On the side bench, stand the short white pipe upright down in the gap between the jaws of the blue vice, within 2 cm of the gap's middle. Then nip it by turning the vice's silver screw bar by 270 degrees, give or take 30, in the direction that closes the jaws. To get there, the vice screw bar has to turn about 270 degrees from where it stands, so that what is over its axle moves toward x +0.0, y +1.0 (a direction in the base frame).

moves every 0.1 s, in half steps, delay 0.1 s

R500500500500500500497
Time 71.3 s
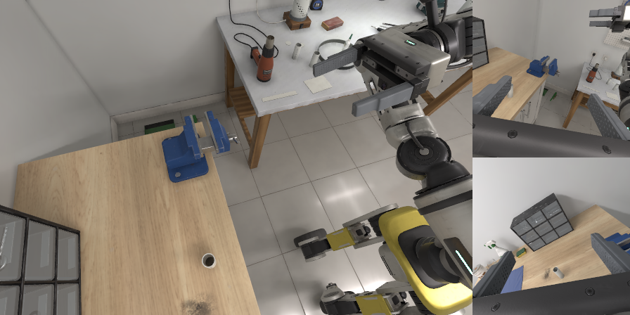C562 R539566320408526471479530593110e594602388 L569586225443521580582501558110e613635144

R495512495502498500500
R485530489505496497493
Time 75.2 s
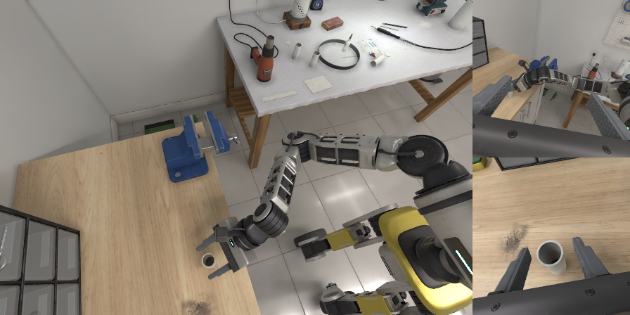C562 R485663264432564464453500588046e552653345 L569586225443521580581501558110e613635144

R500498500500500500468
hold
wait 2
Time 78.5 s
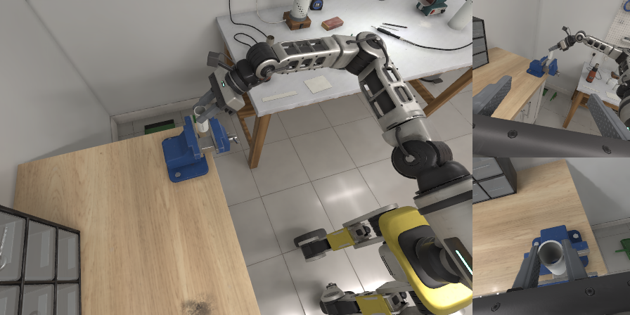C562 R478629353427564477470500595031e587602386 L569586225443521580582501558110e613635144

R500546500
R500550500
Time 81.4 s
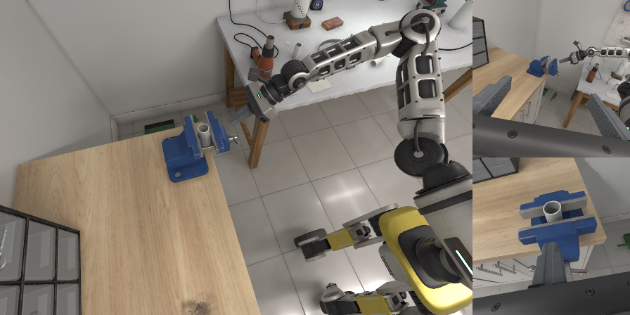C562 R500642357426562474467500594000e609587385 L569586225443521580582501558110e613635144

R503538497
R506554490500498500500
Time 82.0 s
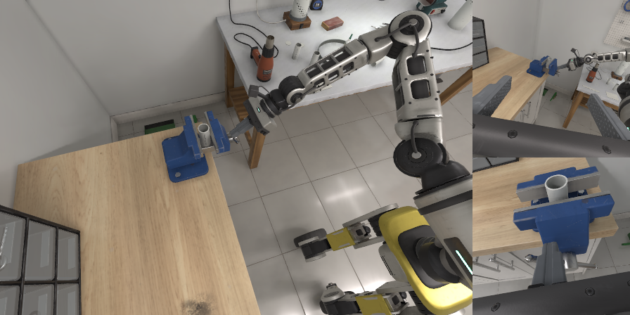C562 R502655353427562471463500593000e605589386 L569586225443521580581501558110e613635144

R513568458500486498500
R509576475
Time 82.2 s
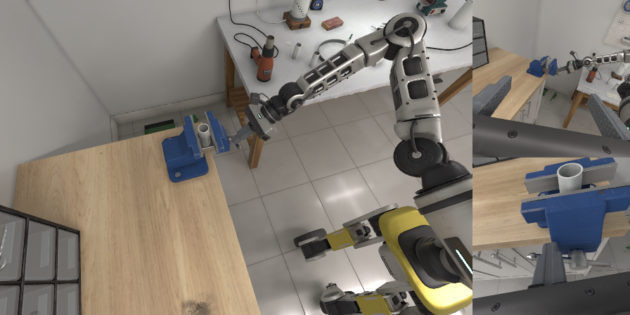C562 R503659350428561467458499591000e603591387 L569586225443521580581501558110e613635144

R504578493
R498576517499506496500e453512493
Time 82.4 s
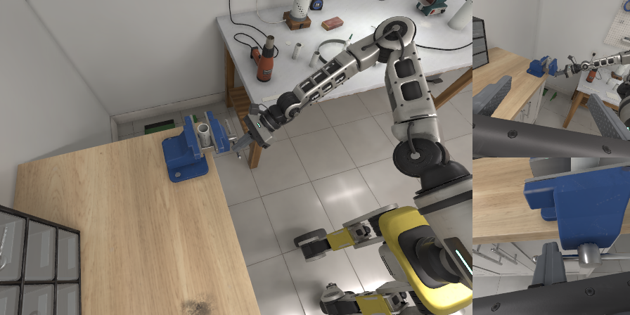C562 R503666347428560465456499590000e599593387 L569586225443521580581501558110e613635144

R492572537499514496500
R486560555501520494500
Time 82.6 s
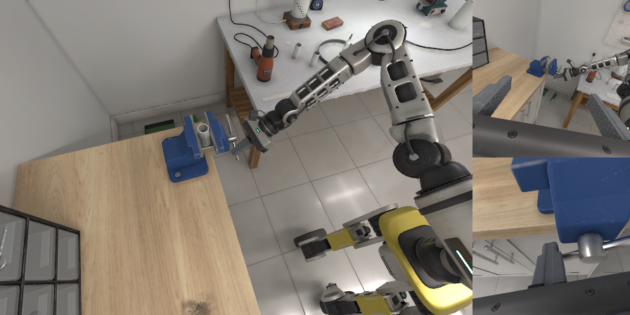C562 R503673348427560466457499590000e595594386 L570586225443521580581501558110e613635144

R484546570501524494500
R478514579500526498500
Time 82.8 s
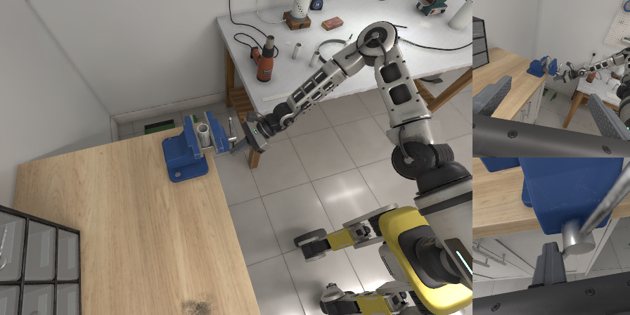C562 R501679353426561471463500593000e591595386 L569586225443521580581501558110e613635144

R475488578500526498500
R476468580501526498500
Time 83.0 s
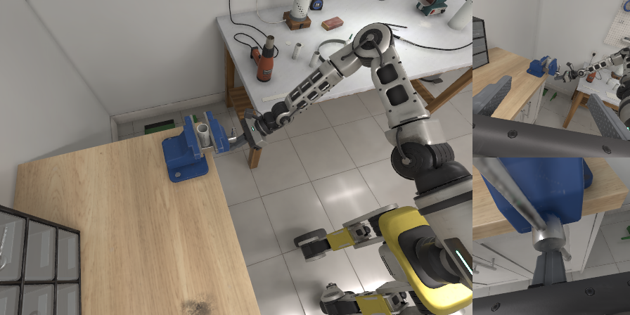C562 R499681359424561477471500596000e590596386 L569586225443521580581501558110e613635144

R476448572502522500500
R481432542500514502500
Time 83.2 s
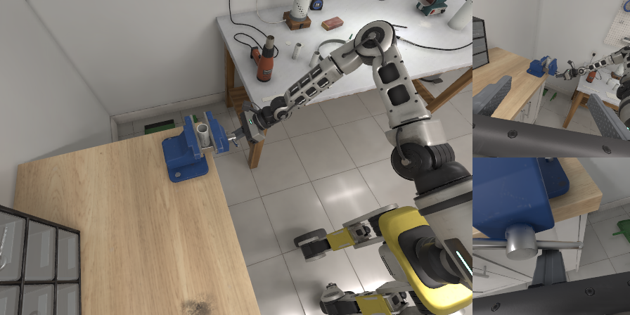C562 R498678367423562484480500598000e589593385 L569586225443521580581501558110e613635144

R487424524
R489432513
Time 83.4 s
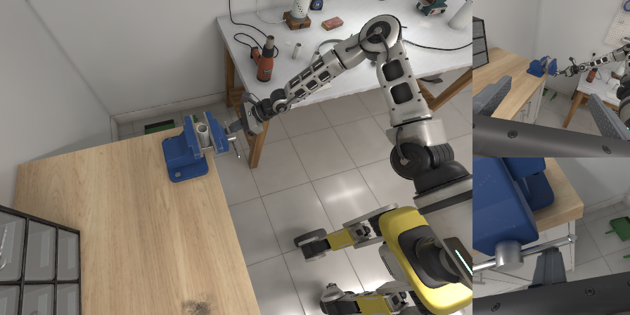C562 R497673371423563488485501599000e591588384 L569586225443521580581501558110e613635144

R489446507
R494472499
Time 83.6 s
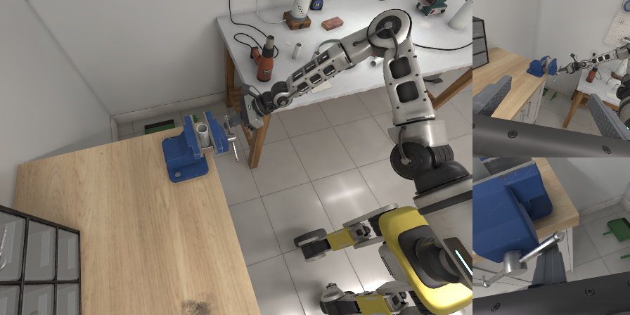C562 R496666373422562489486500599000e593585383 L569586225443521580581501558110e613635144

hold
hold
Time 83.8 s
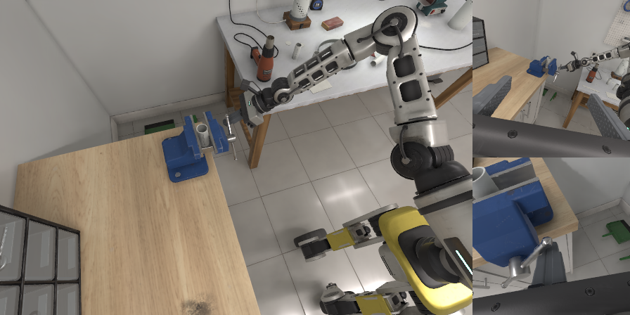C562 R495663373422562489486500599000e594584383 L569586225443521580582501558110e613635144

hold
R514498505
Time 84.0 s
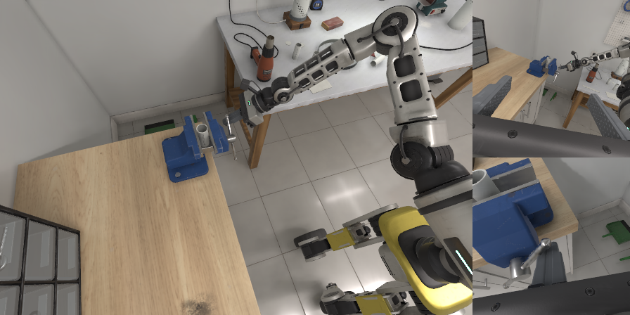C562 R495663373422562489486500599000e594584382 L569586225443521580582501558110e613635144

R531494509
R556488518
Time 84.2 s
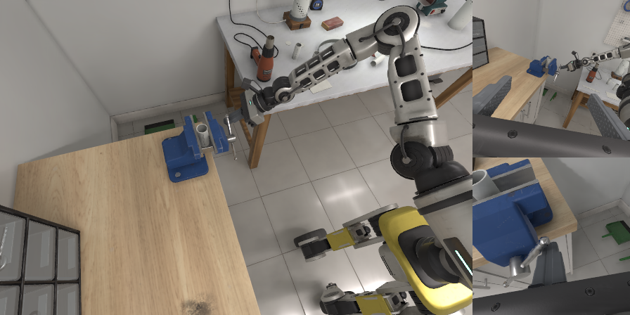C562 R497663373422561489486500599000e595584383 L569586225443521580582501558110e613635144

R569480523500502498534
R565470522
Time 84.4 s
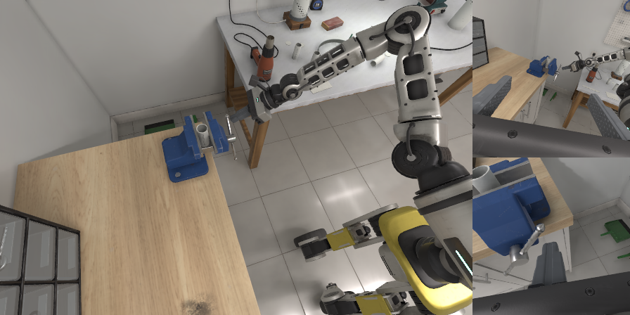C562 R503661375422561489486500599000e602584384 L569586225443521580582501558110e613635144

R554466518500500500540
R536472514500498500540
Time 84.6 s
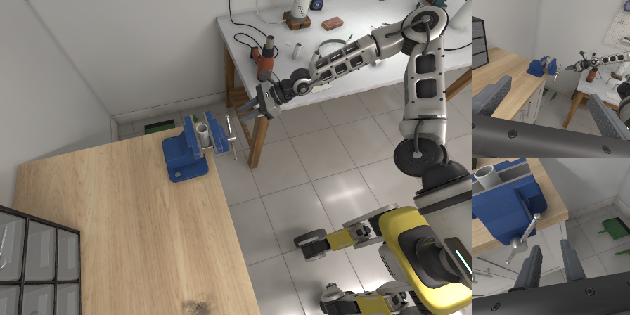C562 R510657378422561490487500599039e612584384 L569586225443521580582501558110e613635144

R523484509500500500540
R509494502500500498540
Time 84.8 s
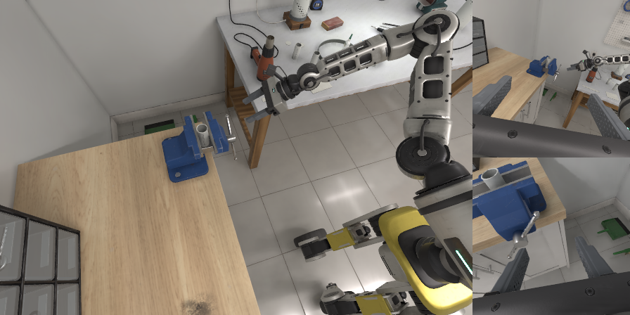C562 R513654379422561490487500599079e619587384 L569586225443521580582501558110e613635144

R502498500500500500530
R498498500500500500500
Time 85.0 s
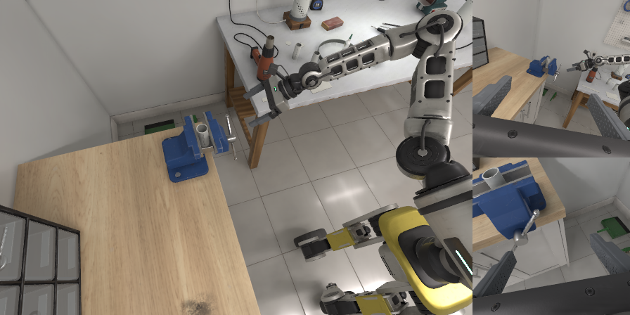C562 R514654379422562489487500599110e621586384 L569586225443521580582501558110e613635144

hold
R500500500
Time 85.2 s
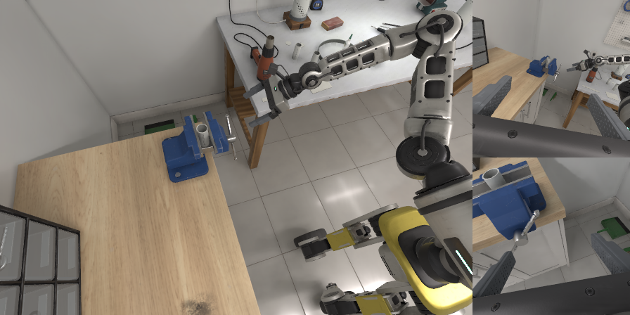C562 R514654379422562490487500599110e621586384 L569586225443521580582501558110e613635144

hold
hold
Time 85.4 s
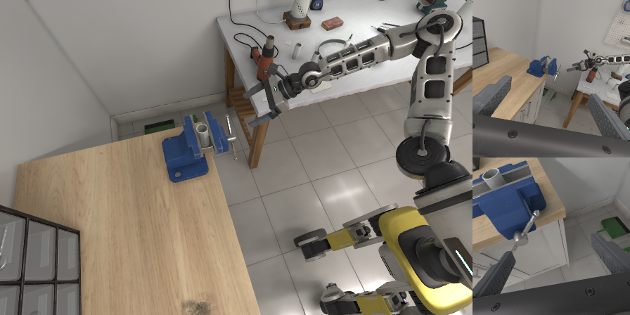C562 R514654379422562490487500599110e621586384 L569586225443521580582501558110e613635144

hold
hold
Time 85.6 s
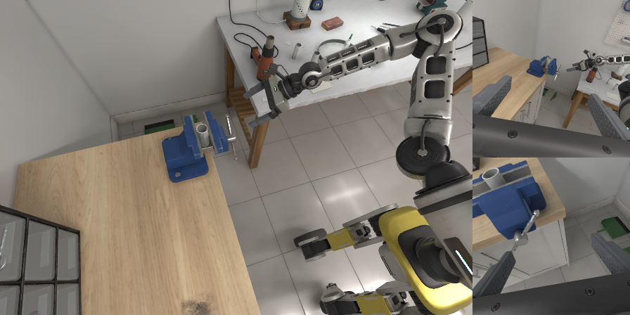C562 R514654379422562490487500599110e621586384 L569586225443521580581501558110e613635144

hold
hold
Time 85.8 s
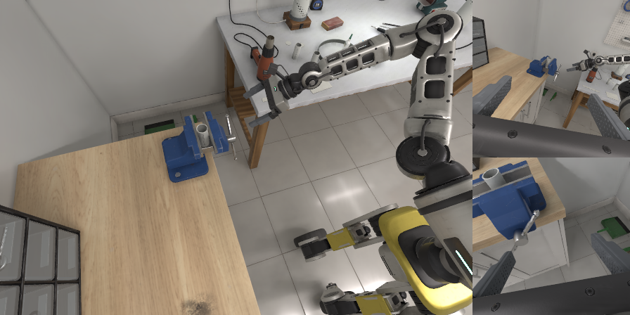C562 R514654379422562490487500599110e621586384 L569586225443521580581501558110e613635144

hold
hold
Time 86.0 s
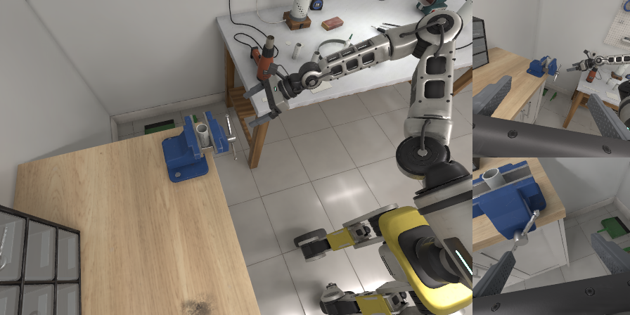C562 R514654379422562490487500599110e621586384 L569586225443521580581501558110e613635144

done
